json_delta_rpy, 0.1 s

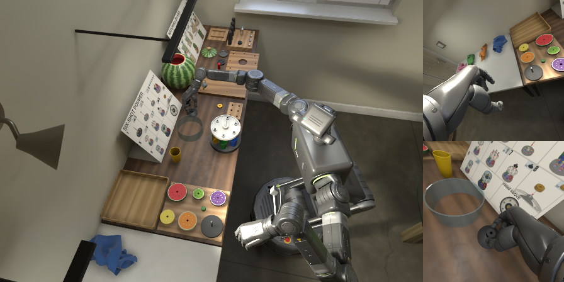R 588 -500 33, -9 33 -94, 97 25 0, 15, tips 15 26 125, 16 69 126, 6 43 74, -10 41 65, -22 40 59. L 435 349 320, 0 0 -100, -100 0 0, 33, tips 15 -13 125, 15 -80 126, 6 -43 74, -10 -41 66, -22 -39 59. Base. Camera 567 596 1314, -5 -55 -83, -99 13 -3

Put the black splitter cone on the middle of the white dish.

{"right": {"grip": 0.08, "thumb": {"thumb_x": 0.0, "thumb_y": 1.4, "thumb_z": 0.0}, "index": {"index_x": 0.1, "index_y": -1.7, "index_z": 0.0}}}
